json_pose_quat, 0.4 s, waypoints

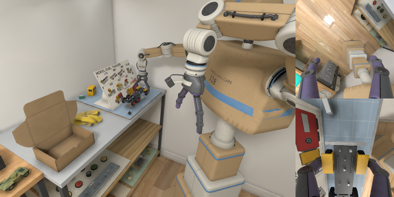R 298 -667 72, -1 0 -100, -71 70 0, 89, tips 0 -53 147, 0 53 147. L 365 187 378, 0 0 -100, 0 -100 0, 126, tips 0 75 146, 0 -74 147. Base. Camera 634 616 690, -26 -85 -46, -96 27 3
{"right": {"position": [0.298, -0.667, 0.072], "rotation": [0.003, 0.387, -0.922, 0.000], "gripper": 0.089, "thumb": [0.000, -0.053, 0.147], "index": [0.000, 0.053, 0.147]}, "left": {"position": [0.365, 0.187, 0.378], "rotation": [0.001, -1.000, 0.000, 0.001], "gripper": 0.126, "thumb": [0.000, 0.075, 0.146], "index": [0.000, -0.074, 0.147]}, "base": [0.000, 0.000, 0.000]}

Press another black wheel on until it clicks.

{"right": {"position": [0.298, -0.666, 0.072], "rotation": [0.002, 0.386, -0.922, 0.001], "gripper": 0.094, "thumb": [0.000, -0.057, 0.146], "index": [0.000, 0.056, 0.147]}}
